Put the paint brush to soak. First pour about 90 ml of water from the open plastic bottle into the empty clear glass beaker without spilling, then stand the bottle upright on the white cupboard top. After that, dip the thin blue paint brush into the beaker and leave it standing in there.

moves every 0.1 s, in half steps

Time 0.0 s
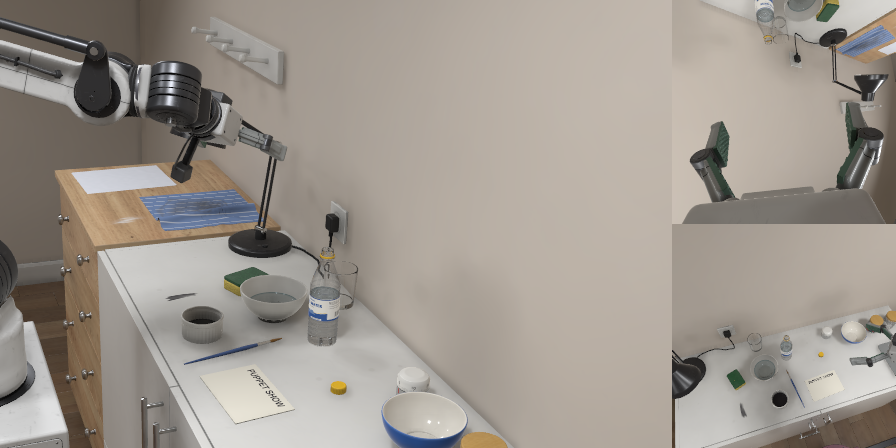C520 R468606618534553578408502540126e320550575

hold
R500504500
R500516500e500516500
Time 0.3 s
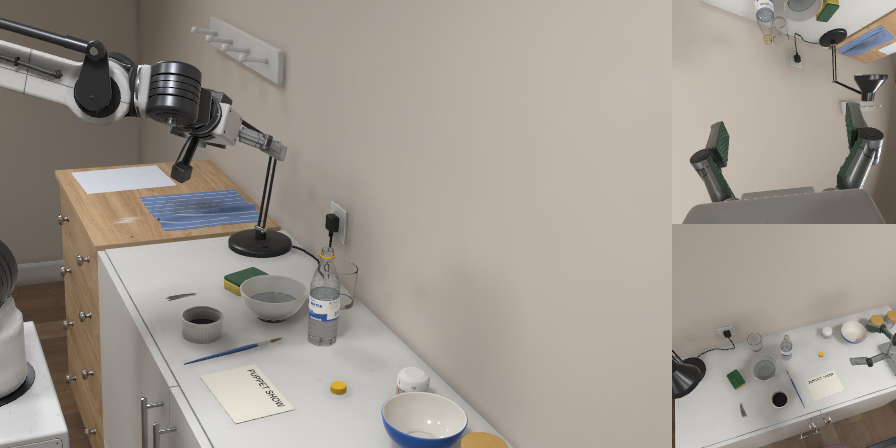C520 R468606618534553578408502540126e320550575

R500532500e500532500
R500548500e500548500
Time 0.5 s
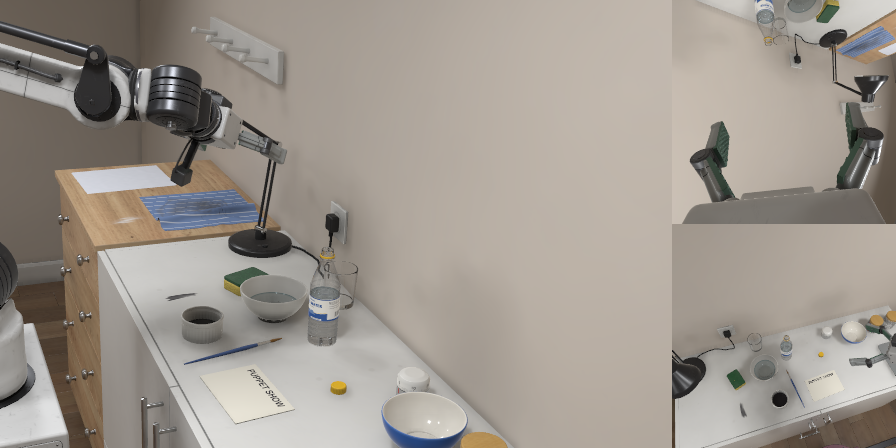C520 R468608618534553578408502540126e320552575

R500562500e502554500
R500566500e502556500
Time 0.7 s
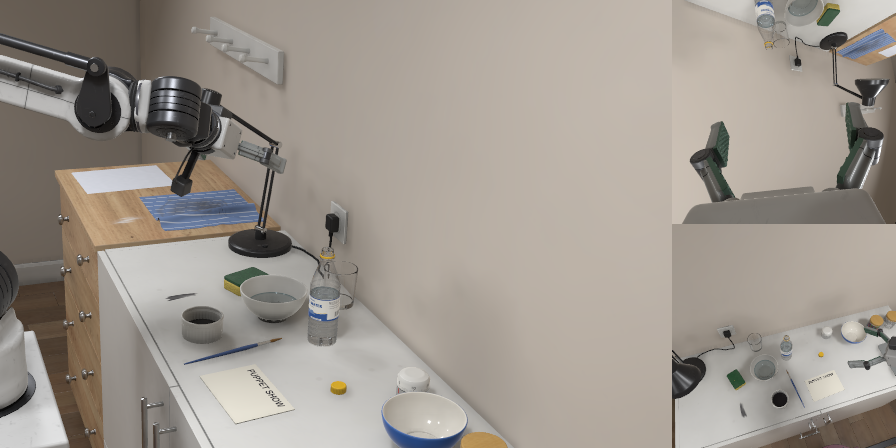C520 R468612618534553578408502540126e321556575

R500566500e502556500
R500558500e500556500
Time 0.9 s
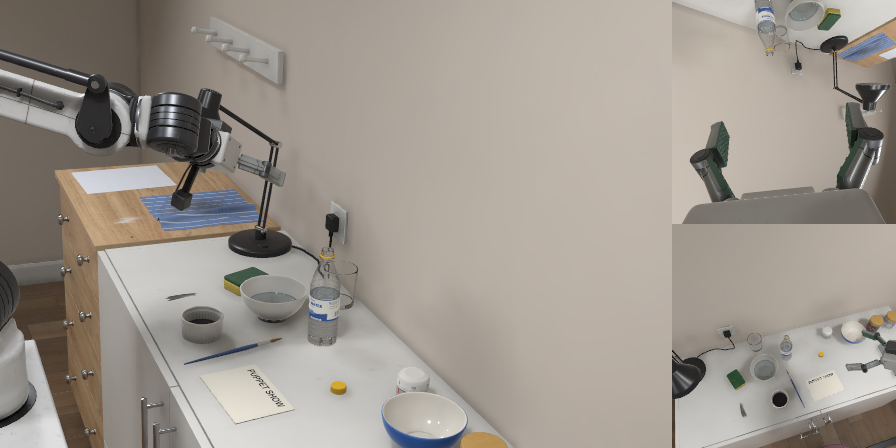C520 R468618618534553578408502539126e321561575

R500554500e500556500
R500554500e500556500
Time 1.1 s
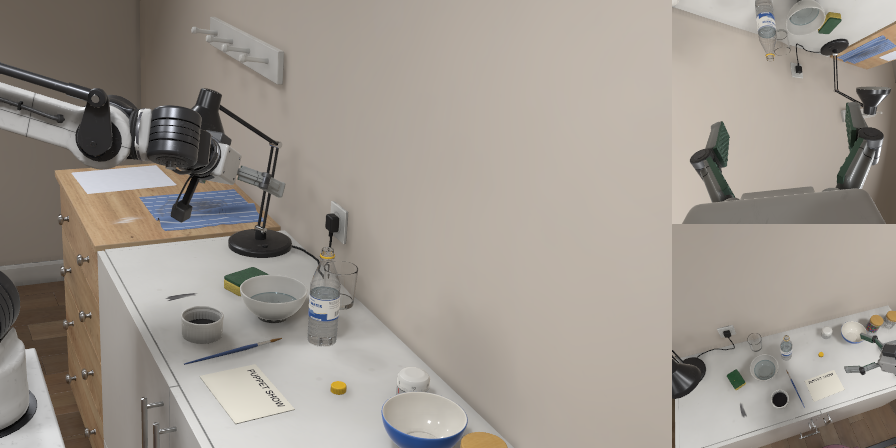C520 R468623618534553578408502540126e321566575

R500554500e500556500
R500556500e500556500
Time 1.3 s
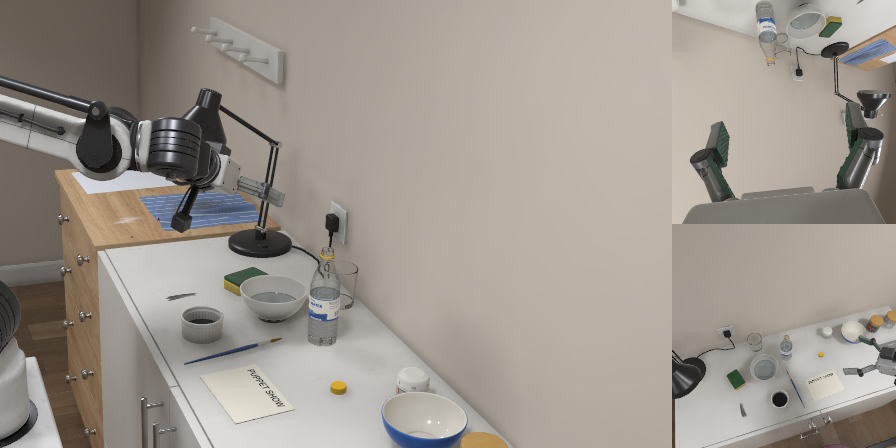C520 R468627618534553578408502540126e321570575

R500554500e500556500
R500546500e498556500
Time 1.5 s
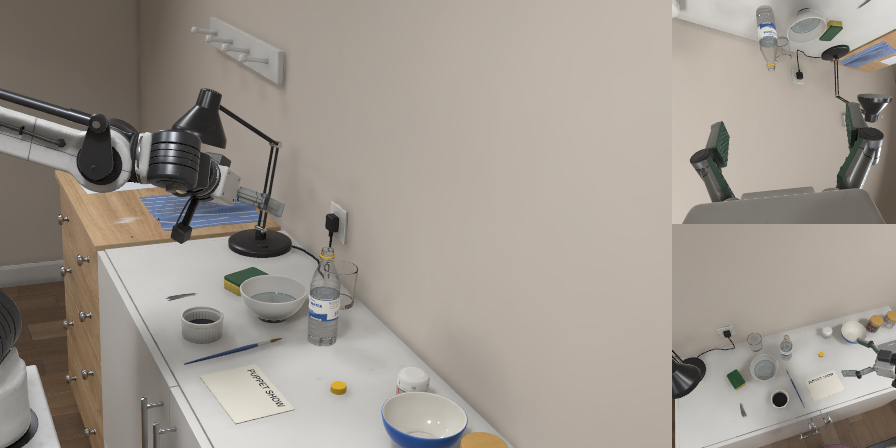C520 R468632618534553578408502540126e321575575

R500532500e496546499
hold
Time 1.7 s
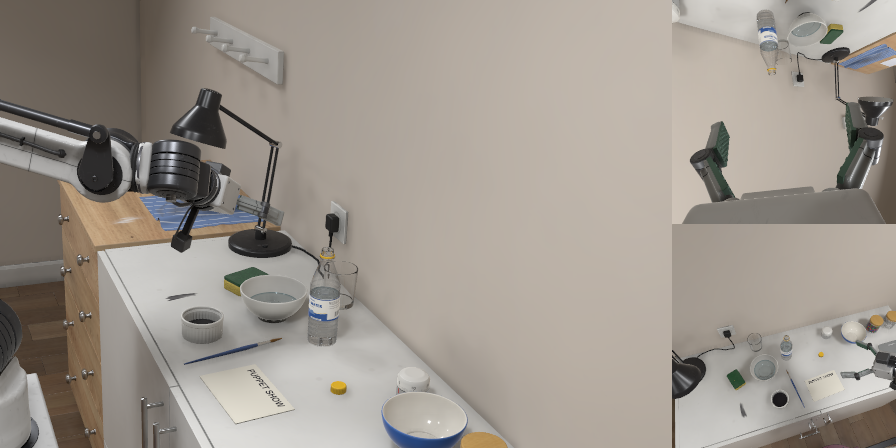C520 R468635618534553578408502540126e321579575

hold
hold
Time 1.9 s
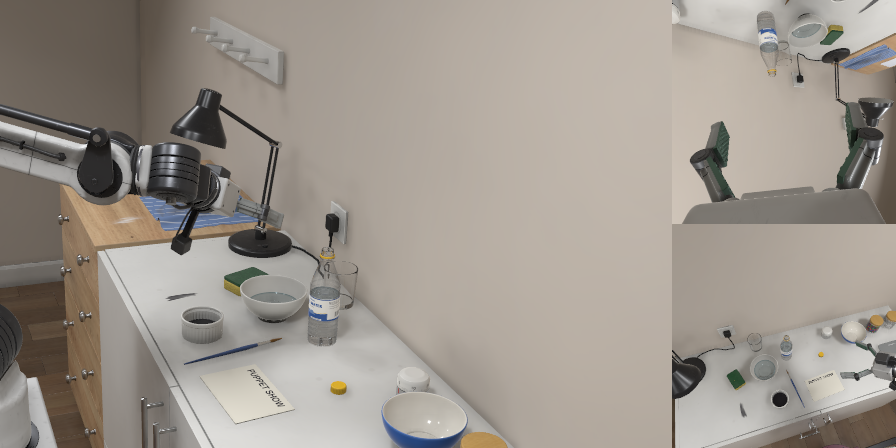C520 R468635618534553578408502540126e320580575

hold
R501506504497496495500
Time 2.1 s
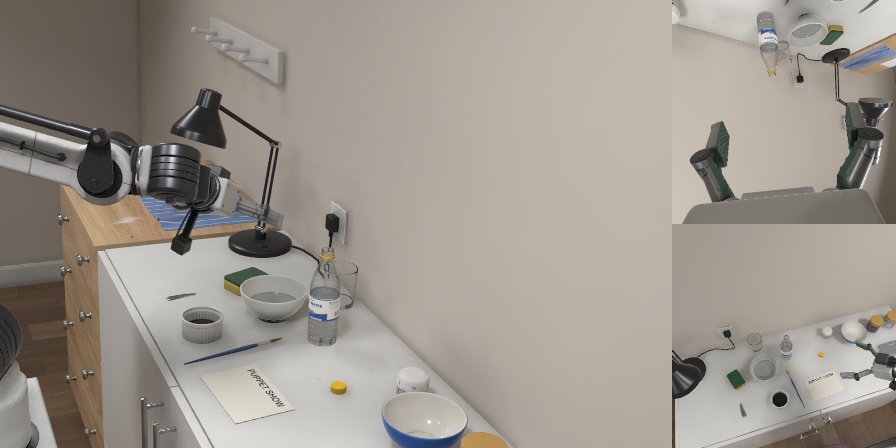C520 R468635618534553578408502539126e320580575

R504514511490492490497
R509526520481486480500
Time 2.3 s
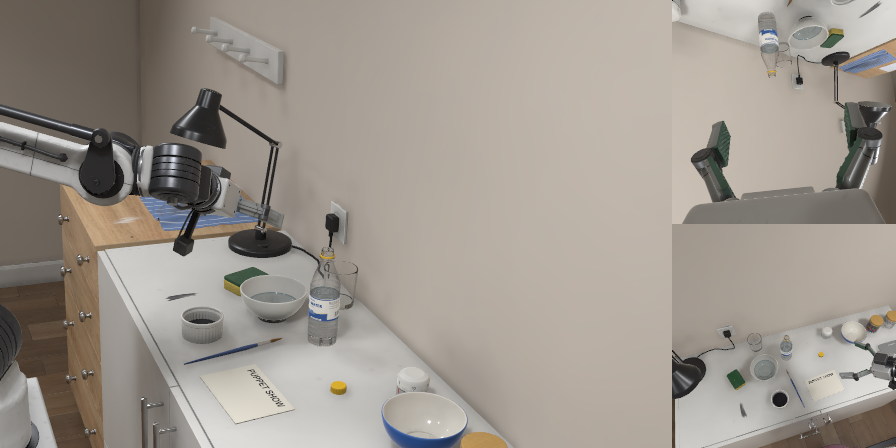C520 R468637619534554577407506537123e321580575

R513538531471480468500
R517550542463472459500
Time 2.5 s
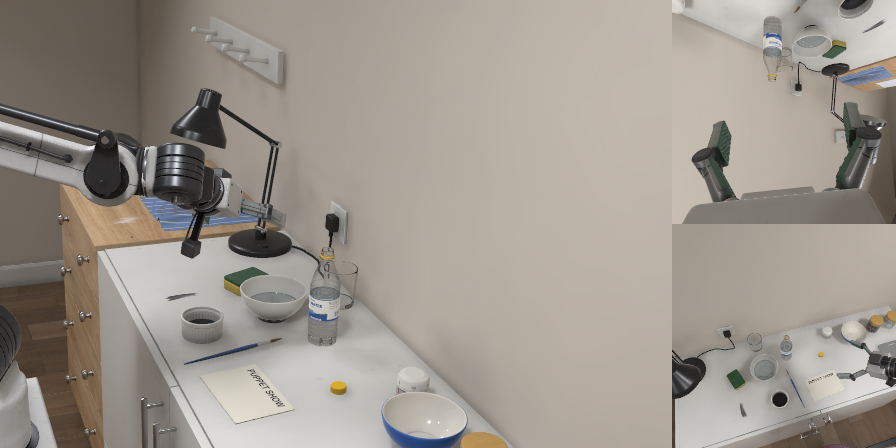C520 R469640622535557574406517531123e322580573

R520558548456466451500
R523564551452464449500
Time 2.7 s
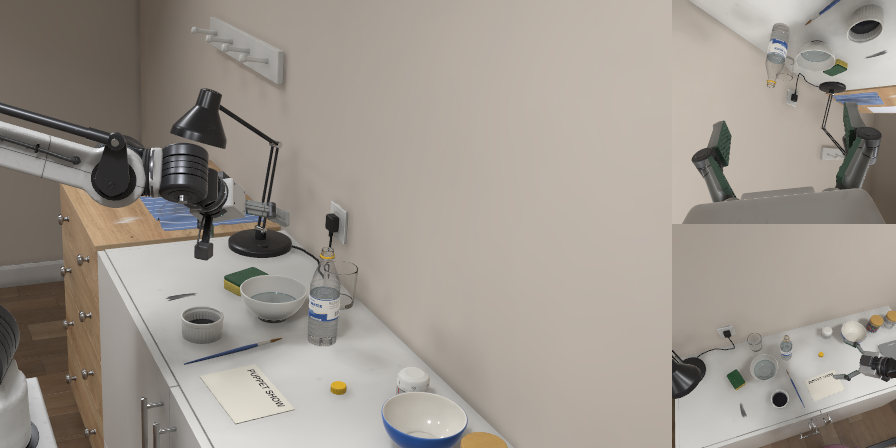C520 R471645626536561570407533518123e324579570

R523566553451464446496
R523566553451464446500
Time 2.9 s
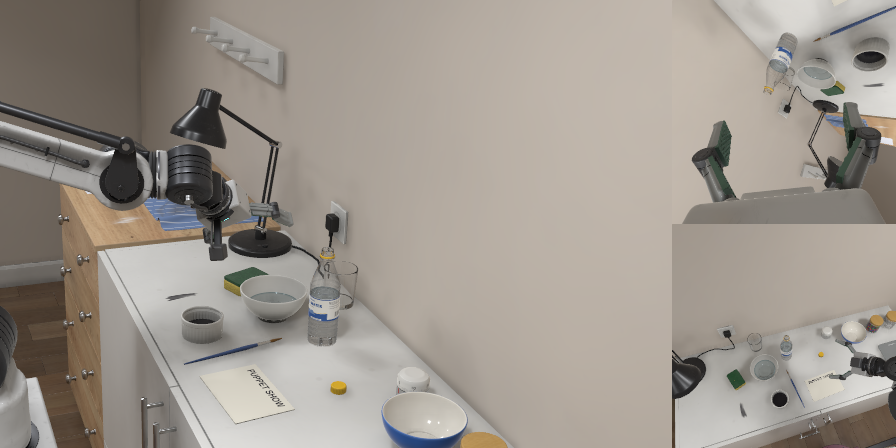C520 R473650630538565565412548503120e327578567

R523564555449462444495
R523564555449462444500
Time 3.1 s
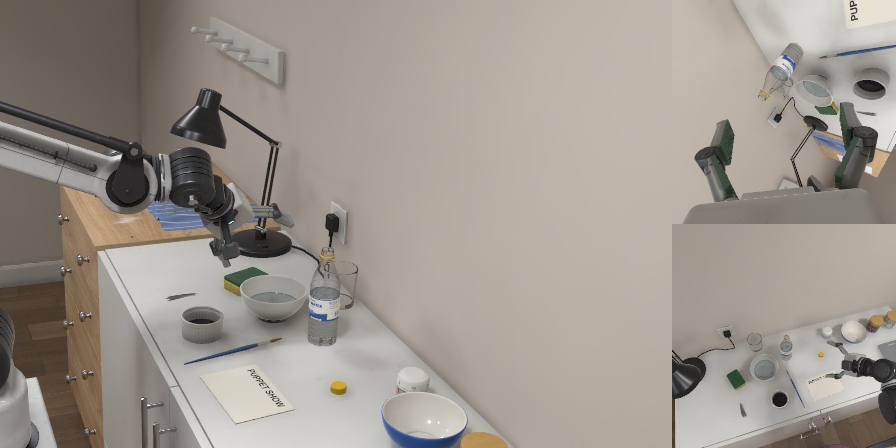C520 R475656635542568560422561487118e330577565

R525564555449462446500
R525562555451462446500
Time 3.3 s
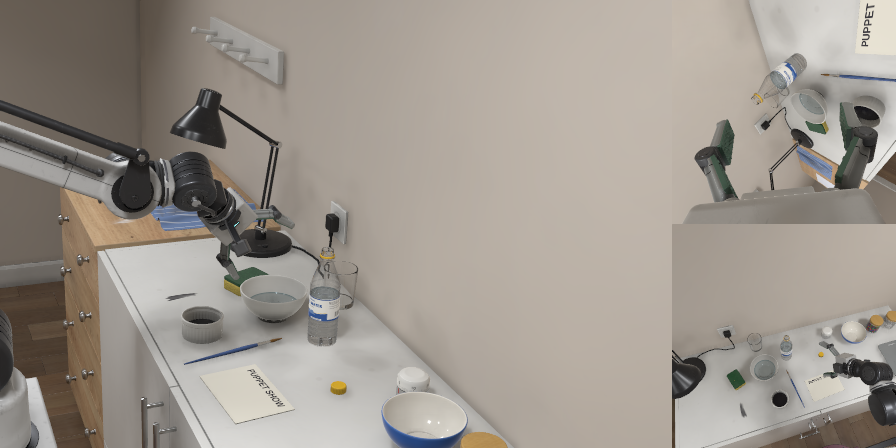C520 R477661639546569555434569469118e335576563

R525562555451462446500
R523562555451462446500
